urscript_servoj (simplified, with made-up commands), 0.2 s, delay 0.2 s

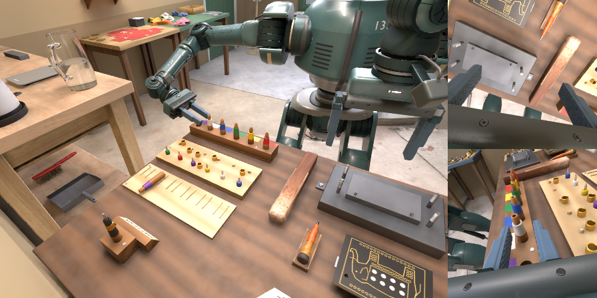R joints 106 110 -126 100 -25 79 -105, 284 -384 66, 20 93 -31, 97 -22 -3, 31. L joints 107 18 -88 82 -75 99 -114, 478 42 200, 0 0 -100, 0 -100 0, 110. Torso joints 303. Base. Camera 870 -54 455, -72 -32 -61, -37 93 -5
right: servoj([1.8513, 1.9280, -2.1957, 1.7538, -0.4395, 1.3768, -1.8312])
right: rq_move(182)
left: servoj([1.8588, 0.3067, -1.5365, 1.4265, -1.3139, 1.7276, -1.9967])
left: rq_move(0)
set_torso([0.303])
set_base([0.000, 0.000, 0.0000])

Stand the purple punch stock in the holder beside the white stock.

right: servoj([1.7578, 1.7819, -1.9209, 1.7037, -0.6113, 1.2377, -1.2553])
